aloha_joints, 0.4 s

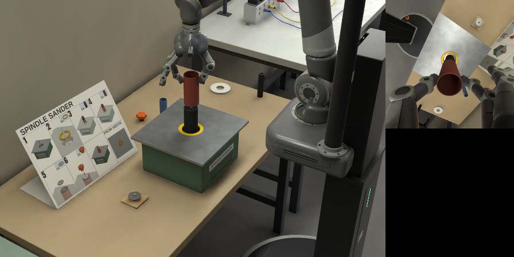R joints 4 4 14 116 -20 71 -35, 480 79 1088, 0 1 -100, 89 45 0, 47, tips 0 -37 175, 30 94 176, 0 34 178, -30 95 176. Torso joints 758. Base. Camera -483 1661 2119, 43 -71 -56, -86 -52 0
[0.064, 0.077, 0.253, 2.020, -0.351, 1.234, -0.616, 0.31, 0.000, -0.037, 0.175, 0.030, 0.094, 0.176, 0.000, 0.034, 0.178, -0.030, 0.095, 0.176, 0.758, 0.000, 0.000, 0.000]

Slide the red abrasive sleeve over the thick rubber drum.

[0.060, 0.099, 0.254, 2.043, -0.340, 1.181, -0.589, 0.21, 0.000, -0.025, 0.173, 0.030, 0.094, 0.176, 0.000, 0.016, 0.174, -0.030, 0.095, 0.177, 0.758, 0.000, 0.000, 0.000]
